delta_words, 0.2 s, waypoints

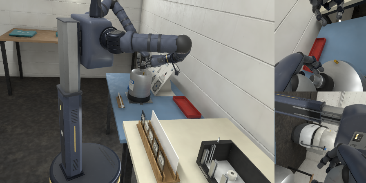R 126 459 1422, -46 50 73, -85 0 -53, 15, tips 15 25 124, 16 68 125, 6 43 75, -10 40 66, -21 39 59. L 91 507 1573, 0 100 0, -85 0 53, 49, tips 15 -15 124, 23 -78 126, 6 -79 126, -10 -40 66, -21 -39 60. Base. Camera 1502, 4 42 91, 99 -10 0

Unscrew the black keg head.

R right 0 open 1t500499500i500500500m500500500r500500500l500500500 L right 0 cw 6t500500500i500500500m500500500r500500500l500500500 B500500500
